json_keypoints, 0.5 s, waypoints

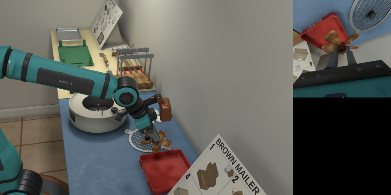R 576 56 134, 53 5 -85, -8 100 1, 25. Camera 504 -803 837, 2 85 -53, 100 2 8
{"arm": {"points": [512.1, 50.1, 235.7, 577.8, 34.0, 134.0, 574.2, 78.6, 134.5]}}

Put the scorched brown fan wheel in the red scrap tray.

{"arm": {"points": [566.9, -0.7, 177.5, 631.3, -18.3, 76.2, 631.3, 16.7, 76.2]}}
